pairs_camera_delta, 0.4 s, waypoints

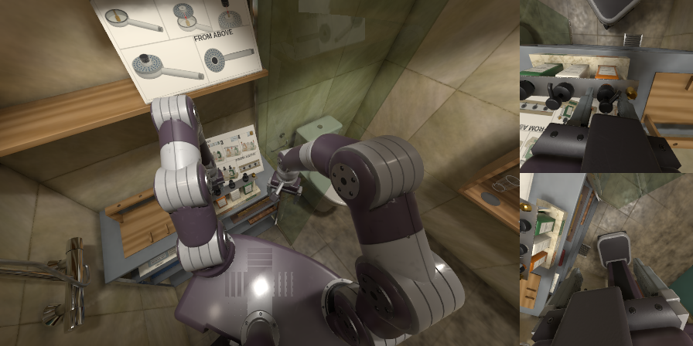R 89 91 689, 0 58 81, 94 28 -20, 94. L -208 84 838, 0 58 82, -92 33 -23, 45. Base. Camera 913, 0 -58 -82

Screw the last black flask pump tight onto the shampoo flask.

R: position x=+0 y=+0 z=+0 rotation rx=+0.1 ry=+0.0 rz=+0.0 | L: position x=+0 y=-23 z=-33 rotation rx=+0.5 ry=-7.5 rz=-10.4 | base forward=+0 left=+0 turn_left=+0.0
